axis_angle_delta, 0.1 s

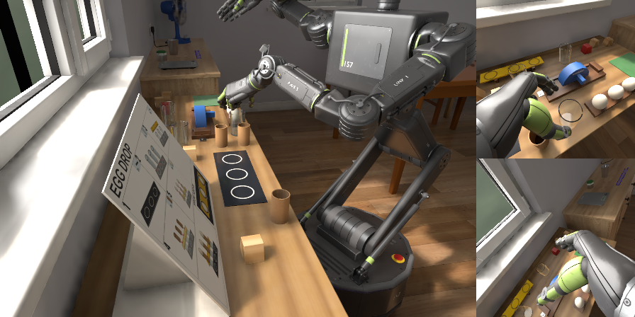R 314 -425 407, 80 1 -60, -9 -99 -13, 96, tips 15 -12 123, 21 106 124, 4 106 125, -13 107 122, -28 104 102. L 380 -264 126, -33 -47 -82, -82 57 0, 72, tips 15 -3 124, 24 -91 125, 6 -90 125, -10 -40 66, -21 -39 60. Base. Camera 971 640 482, -48 -74 -46, -84 55 -1

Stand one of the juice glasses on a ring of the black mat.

right position: 0.0 0.0 0.0; rotation: -0.90 -0.15 0.41 0.1
left position: -0.1 -0.5 -0.4; rotation: -0.89 -0.07 -0.46 0.2; gripper: 7.3; thumb: 0.0 0.0 0.0; index: 0.0 0.0 0.0; middle: 0.0 0.1 0.0; ring: 0.0 0.0 -0.1; little: 0.0 0.0 0.0
base: 0.0 0.0 0.0
